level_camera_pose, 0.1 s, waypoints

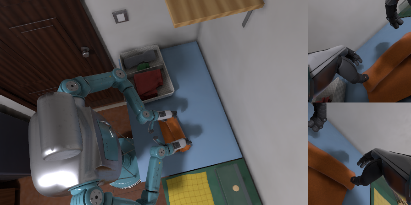R 89 1156 183, 28 96 9, 91 -29 30, 44, tips 15 17 124, 21 76 126, 4 77 125. L 19 1157 350, 27 96 9, -91 29 -30, 44, tips 15 -17 124, 21 -76 125, 4 -76 125. Base. Camera 2044, -7 93 37, 100 7 0
R522789296528596509591471530044t500500500i500500500m500500500 L505789337527596509409529470044t500500500i500500500m500500500 B500500500

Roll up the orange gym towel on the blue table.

R525789297509600503594491532044i500500499 L508789338508600503406509468044i500501500 B499500500
